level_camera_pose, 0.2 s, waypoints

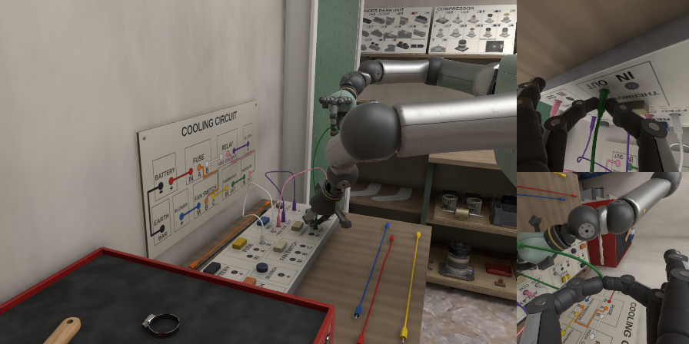R 201 210 1095, -37 41 -83, -17 -91 -37, 0, tips 0 -9 128, 23 82 144, 0 6 131, -23 85 142. L 171 489 1102, -16 81 57, -89 13 -43, 5, tips 0 11 144, 23 -78 145, 0 -11 147, -23 -88 140. Base. Camera 544, 0 29 96, 100 -1 0
R550553524463541417483409463000t500500500i500500500m500500500r500500500 L543622525484581557411513457005t500500500i500500500m500500500r500500500 B500500500

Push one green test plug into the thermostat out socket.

Rt500507496m500487492r500504497 L543622525484581557411513457007t500500499m500498500
